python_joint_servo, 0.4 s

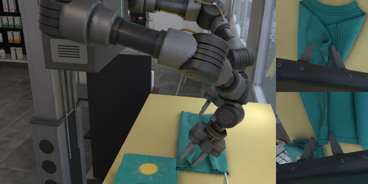R joints 79 5 -124 71 -67 30 -116, 413 -120 834, -54 -1 -84, 84 4 -54, 36. L joints 82 14 -125 71 -66 27 60, 458 201 842, -46 0 -89, 89 4 -46, 40. Torso joints 829. Base. Camera 455 -1006 1432, -22 90 -38, 97 23 0
right.servo_j([1.372, 0.084, -2.156, 1.240, -1.170, 0.522, -2.028])
right.gripper.move(0.036)
left.servo_j([1.425, 0.238, -2.188, 1.244, -1.157, 0.476, 1.042])
left.gripper.move(0.040)
torso.move(0.829)
base.move(0.000, 0.000, 0.000)

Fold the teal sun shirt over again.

right.servo_j([1.394, 0.165, -2.100, 1.451, -1.109, 0.275, -1.891])
left.servo_j([1.442, 0.325, -2.133, 1.441, -1.096, 0.248, 1.161])
